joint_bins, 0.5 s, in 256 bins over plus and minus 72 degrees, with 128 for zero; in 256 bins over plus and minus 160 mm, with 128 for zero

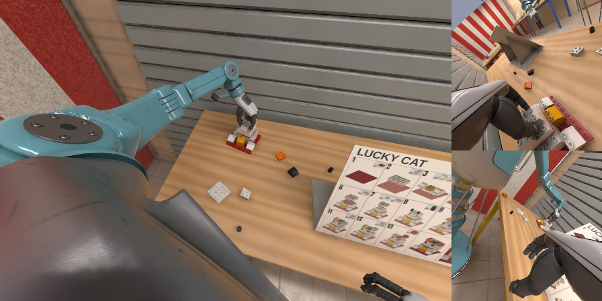R joints 3 57 -14 118 91 -62 -59, 343 -230 80, 3 17 -98, 17 97 17, 60, tips 15 10 125, 21 84 126, 4 85 125. L joints 59 43 -41 54 93 -81 -79, 553 359 95, 0 0 -100, -27 96 0, 16, tips 15 -25 125, 15 -66 126, 6 -45 63. Torso joints 299. Base. Head 45 52. Camera 124 53 587, 43 43 -79, 71 -71 0

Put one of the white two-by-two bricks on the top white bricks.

128 128 128 128 128 128 128 158 128 128 128 128 128 128 128 128 128 127 127 128 127 128 129 126 0 128 115 123 130 140 123 128 128 129 128 128 128 128 128 128
